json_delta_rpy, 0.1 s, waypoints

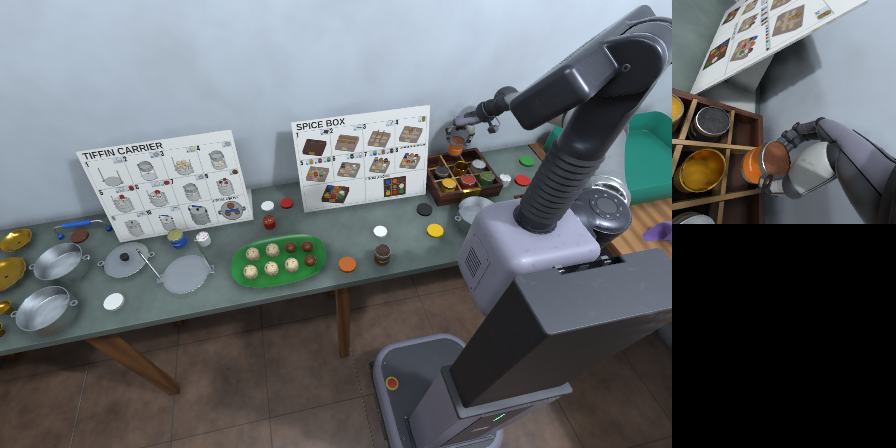R 616 -185 133, 0 0 -100, 64 77 0, 40, tips 13 13 104, 20 65 105, 5 65 105, -8 36 47. Base. Camera -265 394 916, 62 -11 -78, -20 -98 -2

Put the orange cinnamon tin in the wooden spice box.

{"arm": {"position": {"x": 0.2, "y": -0.2, "z": -9.1}, "rotation": {"roll": 0.0, "pitch": -0.1, "yaw": -0.3}, "grip": 0.32, "thumb": {"thumb_x": 1.1, "thumb_y": 14.8, "thumb_z": -2.2}, "index": {"index_x": -0.8, "index_y": -7.5, "index_z": -0.9}, "middle": {"middle_x": 0.0, "middle_y": -6.4, "middle_z": -1.0}, "ring": {"ring_x": 0.0, "ring_y": -0.9, "ring_z": -0.1}}, "base": {"forward": 0.3, "left": -0.5, "turn_left": 0.0}}
